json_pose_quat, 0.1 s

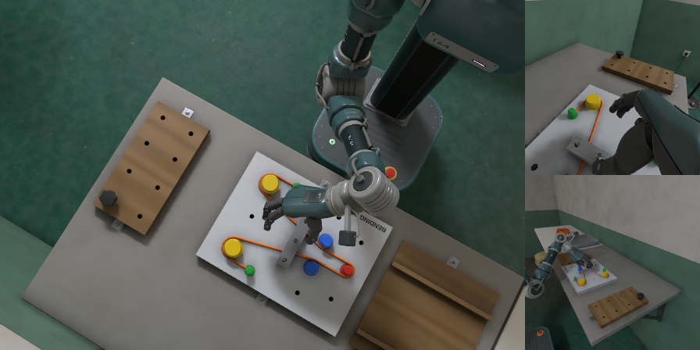R 524 -92 98, 49 3 -87, 13 -99 4, 77, tips 15 1 124, 23 93 126, 6 94 125, -10 40 66, -22 39 60. Base. Camera 622 -97 1184, -16 -9 -98, -50 87 0
{"arm": {"position": [0.524, -0.092, 0.098], "rotation": [0.003, 0.964, 0.069, 0.256], "gripper": 0.077, "thumb": [0.015, 0.001, 0.124], "index": [0.023, 0.093, 0.126], "middle": [0.006, 0.094, 0.125], "ring": [-0.010, 0.040, 0.066], "little": [-0.022, 0.039, 0.060]}, "base": [0.000, 0.000, 0.000]}

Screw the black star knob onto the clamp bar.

{"arm": {"position": [0.535, -0.128, 0.099], "rotation": [-0.012, 0.961, 0.150, 0.232], "gripper": 0.057, "thumb": [0.015, 0.013, 0.124], "index": [0.023, 0.083, 0.125], "middle": [0.006, 0.083, 0.125], "little": [-0.021, 0.039, 0.059]}}
